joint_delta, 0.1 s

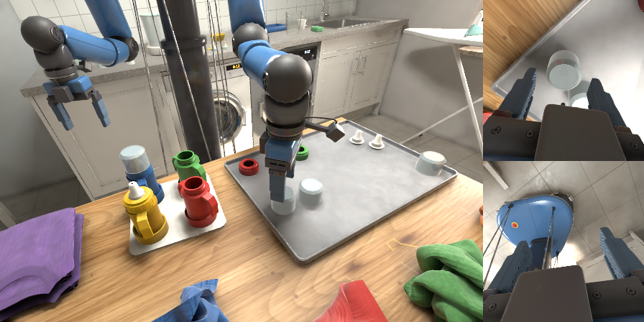R joints 9 -21 133 0 -112 -9, 289 -250 146, 0 0 -100, 0 -100 0, 94. L joints 5 18 79 0 -96 -122, 544 258 76, 0 0 -100, -89 46 0, 71. Torso joints 772. Base. Camera 928 167 423, -81 1 -58, 7 100 -7

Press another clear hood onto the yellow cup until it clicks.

L505498500501503500500 B500500500
